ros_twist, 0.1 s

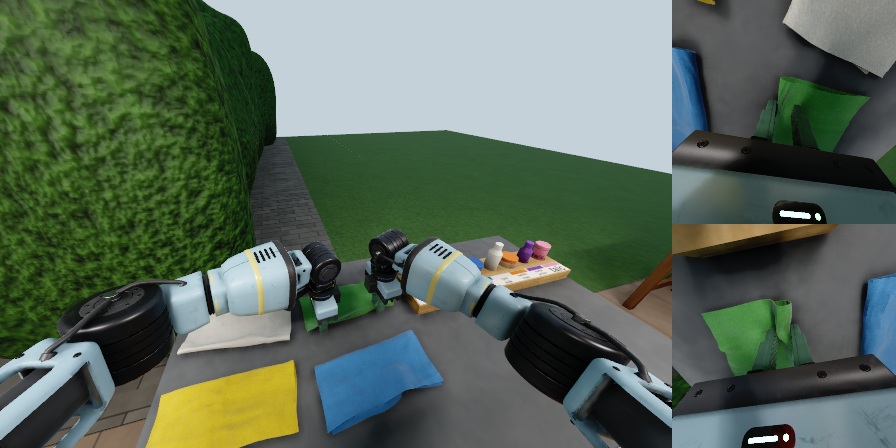R 646 -120 813, 6 2 -100, -94 -34 -6, 20. L 590 37 813, 6 2 -100, 94 33 6, 22. Base. Head 0 30. Camera 206 0 1329, 87 0 -50, 0 -100 0

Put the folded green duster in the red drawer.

right_twist: {linear: {x: 0.016, y: 0.009, z: 0.000}, angular: {x: 0.00, y: 0.00, z: 0.00}}
right_gripper: {position: 0.010}
left_twist: {linear: {x: 0.013, y: 0.008, z: 0.008}, angular: {x: 0.00, y: 0.00, z: 0.00}}
left_gripper: {position: 0.012}
cmd_vel: {linear: {x: 0.000, y: 0.000}, angular: {z: 0.00}}
head: {pan: 0.00, tilt: 0.00}
